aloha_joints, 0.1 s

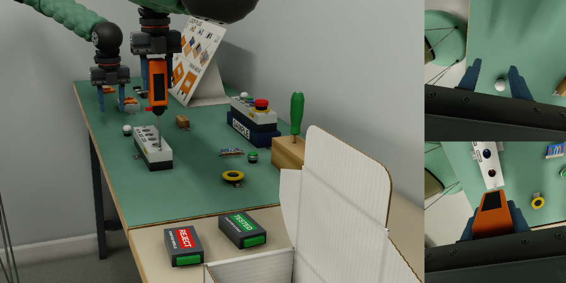R joints 69 71 -85 140 -106 87 4, 482 -290 217, 0 -1 -100, 91 -40 0, 42. L joints 73 37 -104 122 65 -77 -23, 553 58 72, 0 0 -100, 93 -37 0, 48. Torso joints 845. Base. Camera -188 -1269 498, 61 71 -34, 76 -65 0
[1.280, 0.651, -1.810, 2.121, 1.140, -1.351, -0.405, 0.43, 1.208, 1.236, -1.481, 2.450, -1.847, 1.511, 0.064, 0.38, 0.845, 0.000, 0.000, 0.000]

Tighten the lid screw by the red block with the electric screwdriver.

[1.282, 0.651, -1.808, 2.122, 1.142, -1.353, -0.405, 0.43, 1.195, 1.238, -1.489, 2.445, -1.865, 1.489, 0.061, 0.29, 0.844, 0.000, 0.000, 0.000]
